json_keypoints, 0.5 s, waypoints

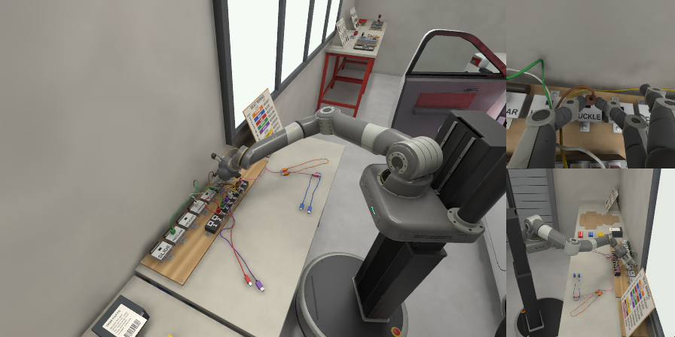R 762 -290 98, 58 -37 -73, -38 -91 16, 13, tips 0 -20 176, 30 94 176, 0 17 178, -30 94 176. Base. Camera 528 639 951, 4 -76 -65, -100 -4 -1
{"arm": {"points": [692.4, -245.5, 185.2, 768.1, -274.4, 95.2, 755.4, -304.7, 100.4], "thumb": [0.0, -20.1, 175.9], "index": [30.3, 93.6, 176.4], "middle": [0.0, 16.5, 178.1], "ring": [-30.3, 94.3, 176.3]}, "base": [0.0, 0.0, 0.000]}

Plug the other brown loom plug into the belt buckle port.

{"arm": {"points": [687.2, -245.4, 173.0, 760.7, -280.6, 84.3, 753.0, -299.1, 87.5], "thumb": [0.0, -13.1, 173.6], "index": [30.3, 94.5, 176.3], "middle": [0.0, 6.1, 174.1], "ring": [-30.3, 94.1, 176.3]}}
